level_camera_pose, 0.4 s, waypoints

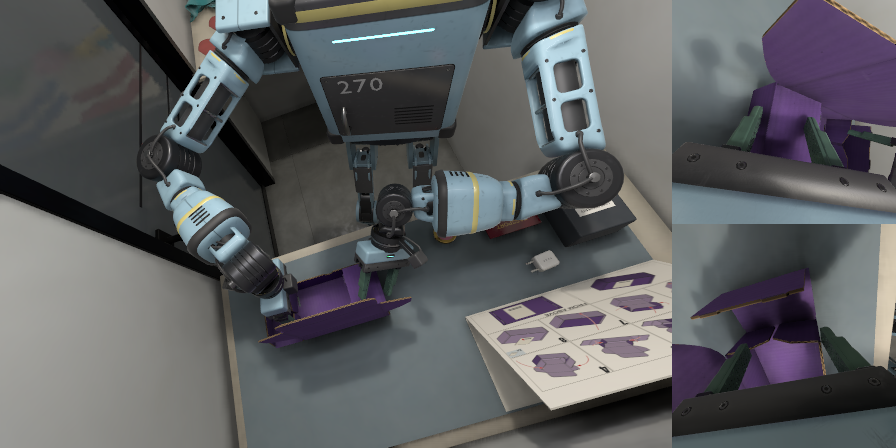R -248 717 113, 5 99 -16, -22 16 96, 90. L -48 706 130, -26 70 -66, -83 -51 -22, 55. Base. Camera 798, -18 91 38, 98 19 0
R438679278505599484478516596090 L488676283474570434417449478055 B500500500

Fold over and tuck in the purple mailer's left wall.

R438682278504599488478512597090 L487681282492579439407473476044
